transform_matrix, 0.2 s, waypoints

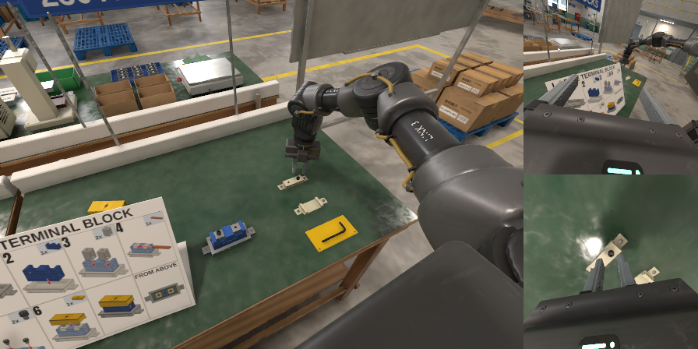R 612 -460 883, 0 1 -100, -59 -80 -1, 25. L 408 409 1172, 43 -90 -10, -90 -44 4, 110. Head -29 46. Camera 121 -39 1510, 61 -33 -72, -48 -88 0
right matrix: 0.804 -0.594 0.003 0.612 -0.594 -0.804 0.005 -0.460 0.000 -0.006 -1.000 0.883; gripper: 0.025
left matrix: 0.081 -0.899 0.430 0.408 -0.070 -0.435 -0.898 0.409 0.994 0.043 -0.098 1.172; gripper: 0.110
head: -0.500 0.799

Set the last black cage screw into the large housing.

right matrix: 0.804 -0.594 0.003 0.612 -0.594 -0.804 0.005 -0.460 0.000 -0.006 -1.000 0.878
left matrix: 0.080 -0.900 0.428 0.408 -0.070 -0.434 -0.898 0.409 0.994 0.042 -0.098 1.172
head: -0.497 0.798
